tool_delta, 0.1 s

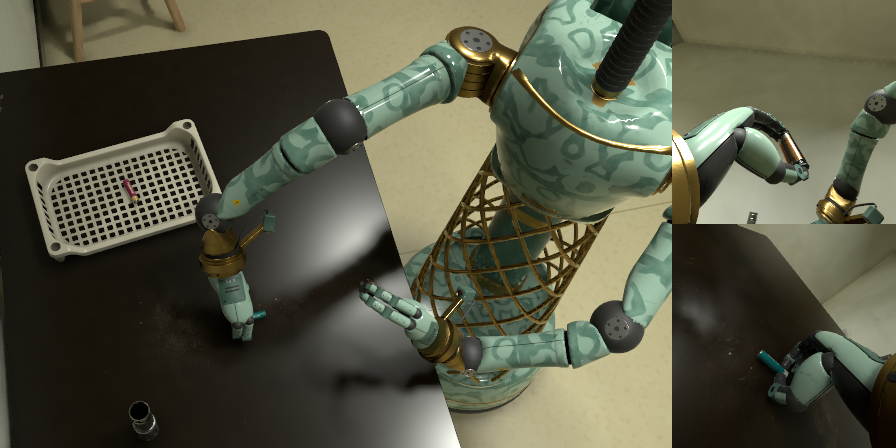R -45 1174 470, 0 100 0, 25 0 -97, 1, tips 15 28 89, 16 46 91, 5 37 60. L 135 1007 455, -86 -17 48, 11 86 50, 49, tips 13 -8 105, 18 -69 105, 4 -70 105. Camera 1172, 8 87 48, 100 -9 0

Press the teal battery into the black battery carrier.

R500500494500500500499t501504499i501497498m500500497 L500500500500500500485t502468493i499520496m500512498
